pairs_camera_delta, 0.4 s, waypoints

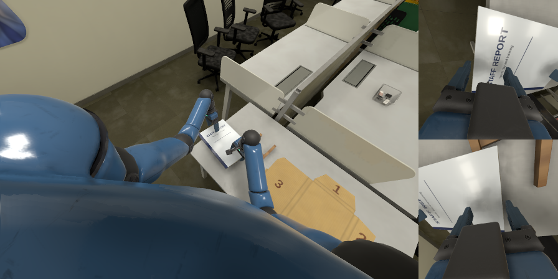R 164 78 806, -7 37 93, 57 77 -27, 76. L 26 -84 917, 18 67 72, 54 54 -64, 76. Base. Camera 808, 0 -47 -88

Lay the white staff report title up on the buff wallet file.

R: position x=-4 y=+0 z=+12 | L: position x=+6 y=+11 z=+5 rotation rx=-0.1 ry=+0.2 rz=-0.1 | base forward=+0 left=+0 turn_left=+0.0
